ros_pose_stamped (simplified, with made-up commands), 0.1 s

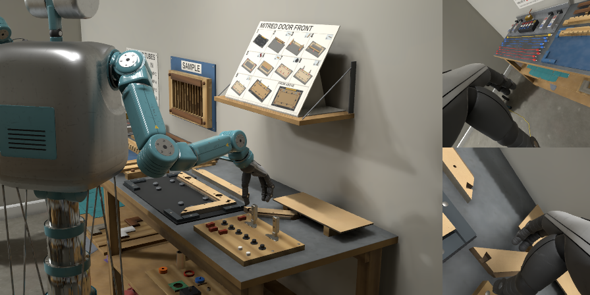R 162 -591 40, -14 -7 -99, 79 -60 -7, 61, tips 15 8 124, 21 85 125, 4 84 125. L 382 380 362, 0 0 -100, -94 -34 0, 96, tips 15 12 123, 21 -106 124, 4 -106 125. Base. Camera -1521 -893 656, 94 23 -25, 24 -97 0
right_pose: {position: {x: 0.1620, y: -0.5913, z: 0.0396}, orientation: {x: -0.892, y: -0.445, z: 0.079, w: 0.000}}
right_gripper: {position: 0.0612}
right_thumb: {thumb_x: 0.0150, thumb_y: 0.0084, thumb_z: 0.1243}
right_index: {index_x: 0.0215, index_y: 0.0848, index_z: 0.1253}
right_middle: {middle_x: 0.0038, middle_y: 0.0844, middle_z: 0.1252}
left_pose: {position: {x: 0.3815, y: 0.3805, z: 0.3621}, orientation: {x: 0.817, y: -0.576, z: 0.001, w: 0.002}}
left_gripper: {position: 0.0960}
left_thumb: {thumb_x: 0.0152, thumb_y: 0.0120, thumb_z: 0.1231}
left_index: {index_x: 0.0212, index_y: -0.1057, index_z: 0.1242}
left_middle: {middle_x: 0.0041, middle_y: -0.1062, middle_z: 0.1253}
base: {forward: 0.0000, left: 0.0000, turn_left: 0.000}

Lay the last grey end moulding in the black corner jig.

right_pose: {position: {x: 0.1600, y: -0.6060, z: 0.0394}, orientation: {x: -0.840, y: -0.542, z: 0.036, w: -0.013}}
right_gripper: {position: 0.0611}
right_thumb: {thumb_x: 0.0152, thumb_y: 0.0083, thumb_z: 0.1243}
right_index: {index_x: 0.0220, index_y: 0.0847, index_z: 0.1252}
right_middle: {middle_x: 0.0038, middle_y: 0.0845, middle_z: 0.1252}
base: {forward: 0.0000, left: 0.0001, turn_left: 0.000}
